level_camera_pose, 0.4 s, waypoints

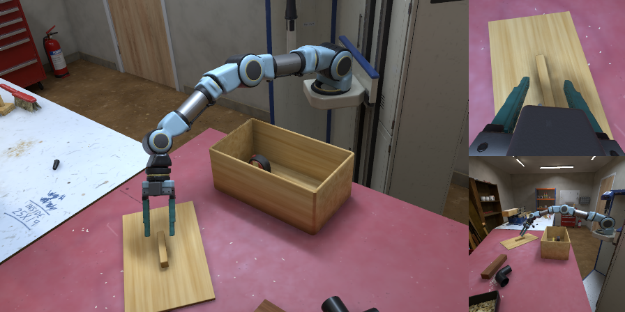R -271 827 856, -3 78 -62, -100 1 6, 56. Camera 896, -5 57 82, 100 8 0
R432707464497578438400501506056

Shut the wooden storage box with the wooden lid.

R432717460497578437400501506056
